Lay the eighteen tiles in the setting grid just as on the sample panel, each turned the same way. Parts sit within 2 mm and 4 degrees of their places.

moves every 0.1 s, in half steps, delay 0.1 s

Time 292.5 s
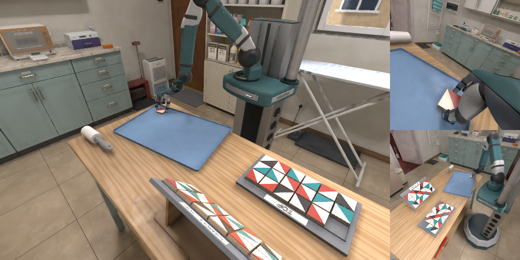C535 R450631491486595472410500543030t515516624i515577626m506545562e507497495

R497498497522470490500
R497498497523470492500i500498500
R497498495521470494500
R498500494522470496500i501498500
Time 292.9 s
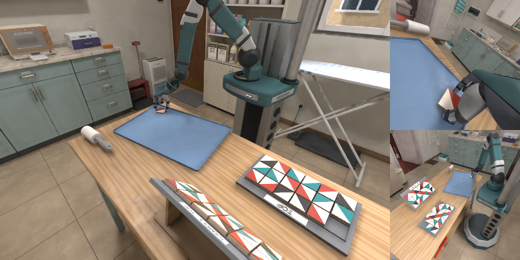C535 R450631491496599484403500524030t515516624i515577626m506545562e508496495

R498500494522468496500t499501500
R498498494522468498500
R501500496522468498500t499502500
R501500496521468501500
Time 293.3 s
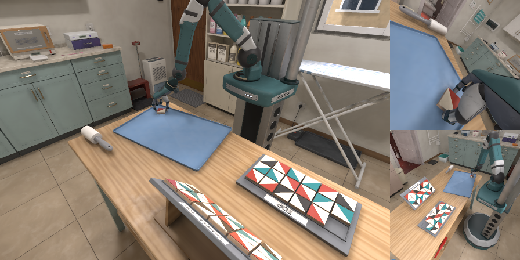C535 R450631490500600500400500501031t514515624i516576626m506545562e509496493

R501500496521468503500
R503500495521468503500
R503500495522470505500t501502499
R502500493520470507500
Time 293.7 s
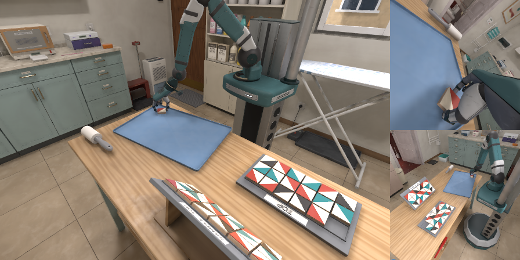C535 R450631490496599516403500477030t514516624i516577626m506545562e509496492

R502502493522470507500i500498499
R503502495523470508500i499498499
R503502497523470510500t500502500
R503500497517478508500t502512499i501488498m500498511
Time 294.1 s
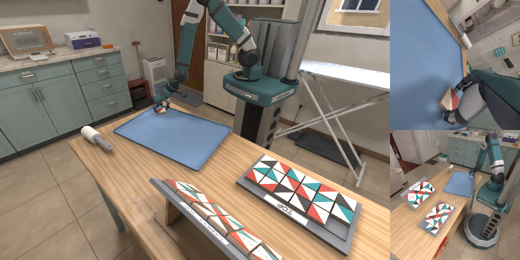C535 R450631490485594530410500456030t514516624i515576625m506545562e509496491

R501498498507490504500t502525495i503476494m500498508
R503480495502496501500t504536490i505465489m500500503
R507452488500496500500t503533491i504468490m500500497
R521442468500492500500t502530492i503471491
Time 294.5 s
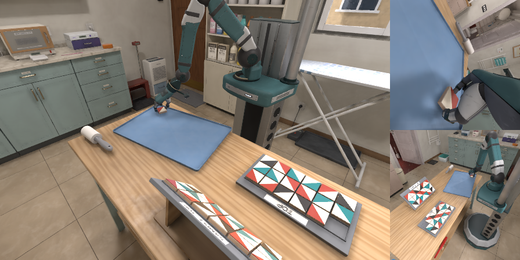C535 R451628489480592534414500449026t515518624i517574625m506544569e509495490

R540456438501482498500t502528493i501474493m500500497
R550476416501476498500t502524495i501478495m500500497
R554490407501474498500t503520496i501482496
R556498405499472498500t502516497i501485497m500501498
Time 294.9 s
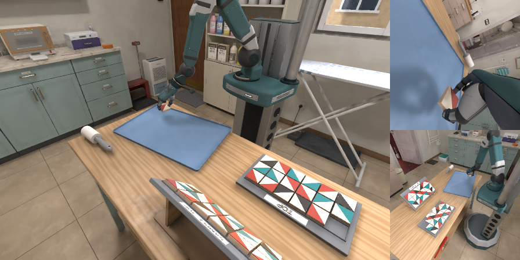C535 R459620475476591532422501438026t514518624i516575625m506544565e520487485

R557500402501470498500t502512498i501488498m500501498
R557502402501470498500t501510499i501490499
R559500400499468498500m500501499
R559500400499468498500t501512498i501489498
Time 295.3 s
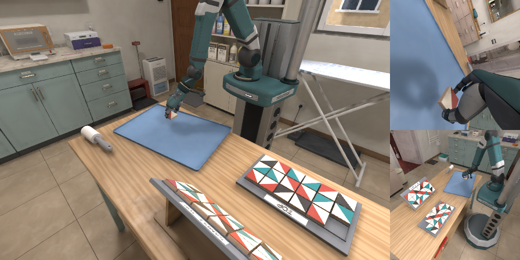C535 R470620456470591528437503422028t515517624i516575625m506545563e525485477

R559500400501468498500i501488498
R561502401501468498500t500512498
R561502401499468498500
R560502399499468498500t500514498i501487498
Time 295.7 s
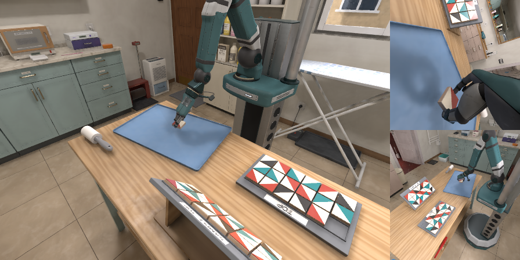C535 R482620436465591521457505410028t515517624i516575625m506545563e531485469

R560500399501468498500t501514498
R563500401501470498500
R568500406499470498500
R576502410500470500500
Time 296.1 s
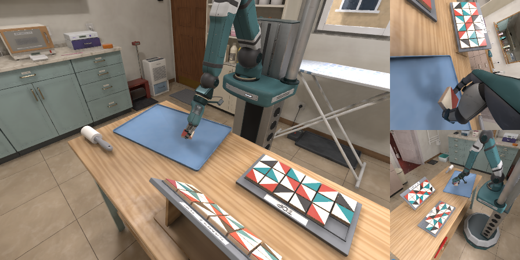C535 R495620414462591513481507402028t514518624i516575626m506545563e537486459

R582500417500470500500t501512498
R585500422501470498500
R588500425501470498500i501488498
R590502425502470499500
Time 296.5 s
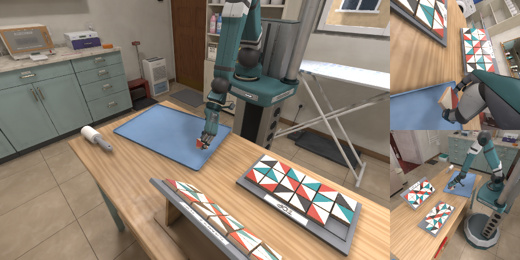C535 R509620399460591507501508400028t514517624i516575626m506545563e543486454

R590502427502472499500
R590500427500472500500
R590500427500474500500
R592500426502474499500
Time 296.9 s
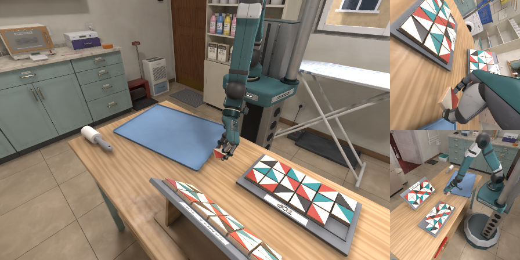C535 R529620382459591499524509403028t514518624i516575626m506545563e552488446

R590502427502476499500
R591500429500476500500
R591500429500478500500
R591500429502478499500
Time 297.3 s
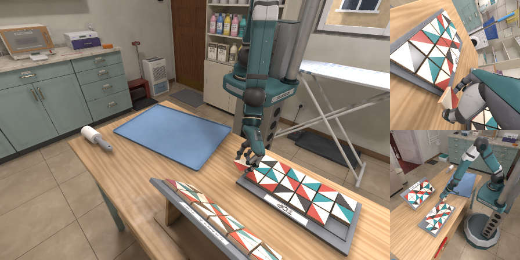C535 R545620369459591494539511408028t514518624i516575626m506545563e557491441

R589502429502480499500
R589500429500480500500
R589500429500480500500
R589500431502482499500
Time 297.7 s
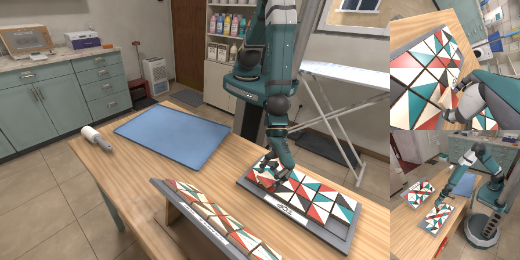C535 R565620351460591488553512416028t514518624i516575626m506545563e567497433

R588500432502484499500
R588500432500484500500
R588500432500484500500
R586500432501484502500
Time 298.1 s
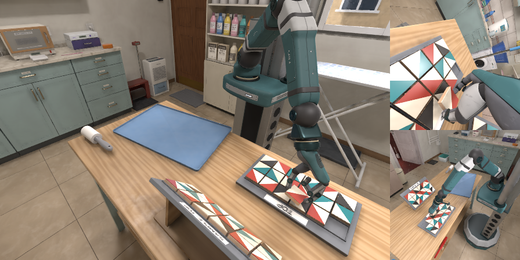C535 R582620336461591485563514423028t514518624i516575626m506545563e574505426

R586500432501486502500
R567500447500490500500
R535500474
hold
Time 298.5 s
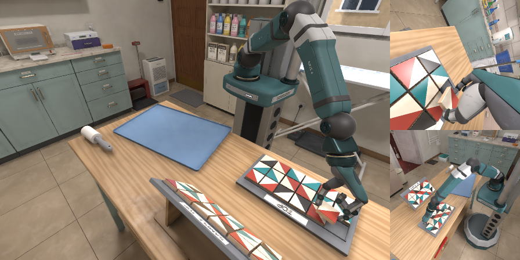C535 R595620325462591483568516429028t514518624i516575626m506545563e580513422

hold
R502500501498498501500
hold
hold
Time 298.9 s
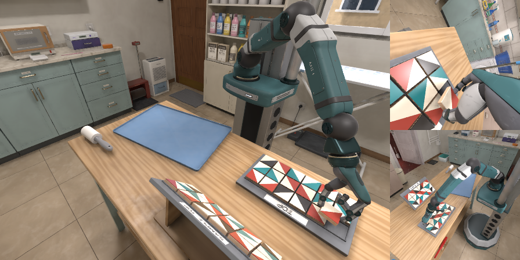C535 R596620325462591482569515429028t514518624i516575626m506545563e580513421

R520508482500498500500
R539518467500494500500
R532516473
R512506491500498500500
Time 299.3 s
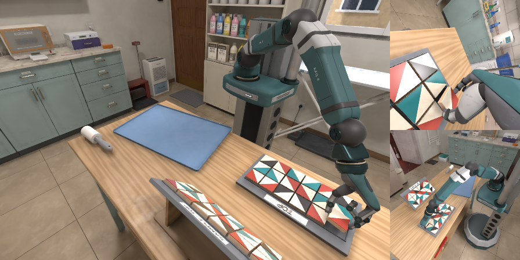C535 R601623321462591481571515431028t514518624i516575626m506545563e582518419

hold
hold
hold
hold
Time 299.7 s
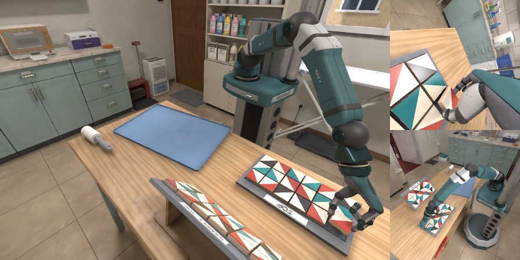C535 R601623320462591481571515431028t514518624i516575626m506545563e583519418

hold
hold
hold
R498498501
R498498499
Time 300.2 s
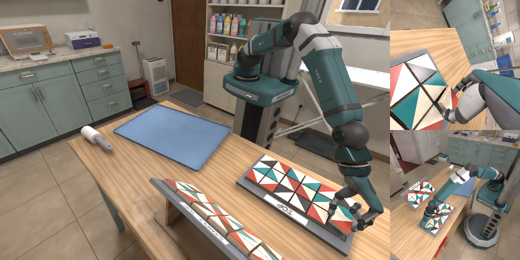C535 R601623320462591481571515431028t514518624i516575626m506545563e583519418

hold
hold
hold
R498504501499498502500
R498508499497496503500
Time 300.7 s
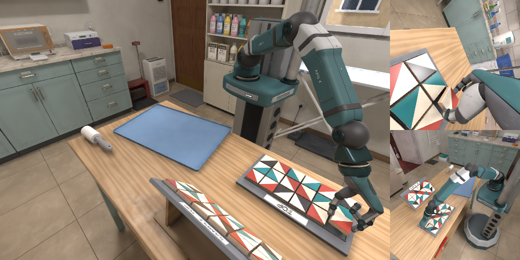C535 R601623320462591481571515431028t514518624i516575626m506545563e583520418

R499512498
R500514500
R500512500
R500508500
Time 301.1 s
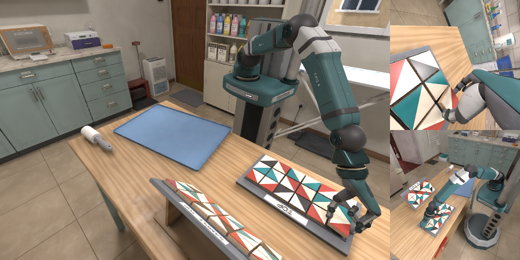C535 R601626320461590479572515432028t514518624i516575626m506545563e583521418

R500504500
R501502502t500509499i501490499
Rt500503500i500497500
R500498500t500499500i500501500
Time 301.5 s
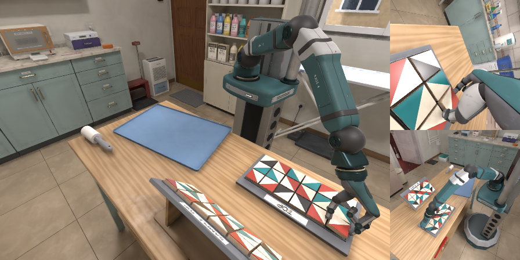C535 R601627320461590479572515432028t514517624i516576626m506545563e583522417

R500496500t500497500i500503500
R498494501t500495500i500505500
Rt501493500i500507500m500499505
Rt501496500i500505500m500498507
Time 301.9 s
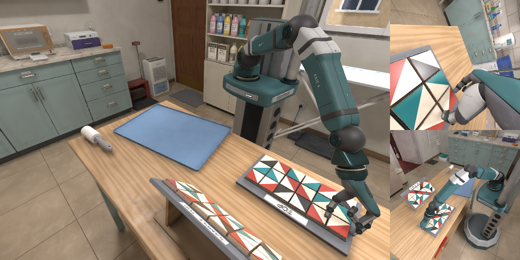C535 R601626320461590479572515432034t514514624i516580626m506545563e583521417

Rm500499508
Rm500500506
R500496500t500498500i500501500m500500505
R500478500
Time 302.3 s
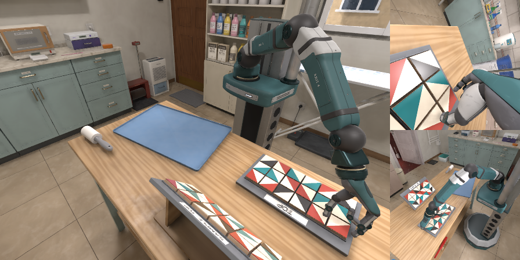C535 R601626320461590479572515432038t515510624i516583626m506544572e583521418

R500456500501504498500t500499500
R500432500502512493500
R498418499503518489500
R494412502503520487500
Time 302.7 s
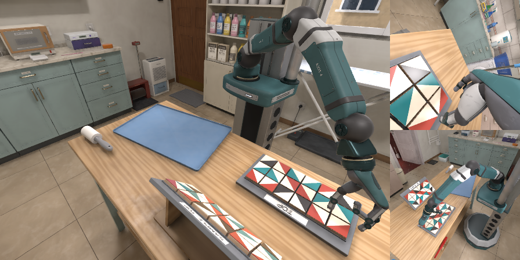C535 R601615320464591482568513428040t515509624i516584626m506543574e582517420

R489414507503522487500
R473428524503524487500
R455446541501526487500t500493500i500507500
R443468552500528485500t500482500i500519499
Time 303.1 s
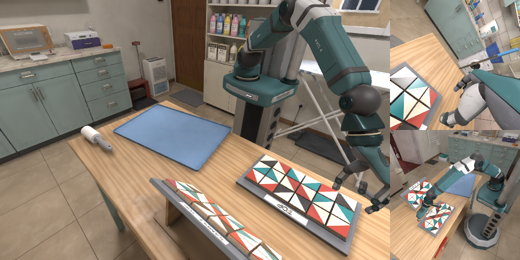C535 R596598325472595490555507417041t515508624i515586626m506543574e578503429

R437486558500528485500t500480499i500520498
R435496560501528487500
R435498560499528488500t500494498
R443498552499524490500
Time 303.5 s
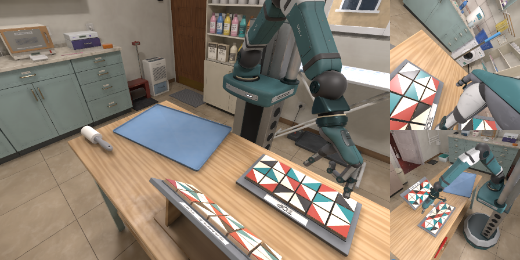C535 R585596336479598494539502408070t515490624i515605624m506543574e573495436

R456500538500518492500
R476500519
R491500506
R496500499500500500500
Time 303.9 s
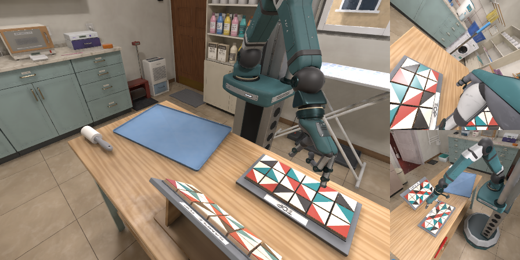C535 R578596343483598495529500404071t515488623i515605624m506543574e570490442

R498500499
hold
hold
hold
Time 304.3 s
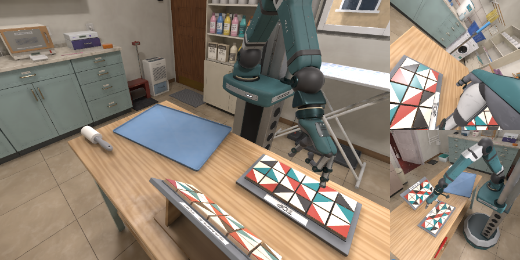C535 R577596343483598495529500404071t515488623i515605624m506543574e570490442

hold
hold
hold
hold
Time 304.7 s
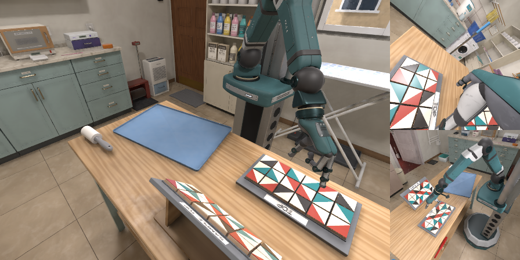C535 R577596343483598495529500404071t515488623i515605624m506543574e570490442

hold
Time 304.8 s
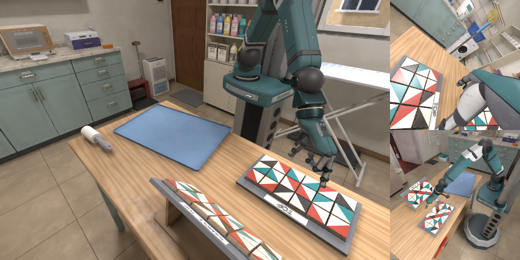C535 R577596343483598495529500404071t515488623i515605624m506543574e570490442

hold
hold
hold
hold
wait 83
done
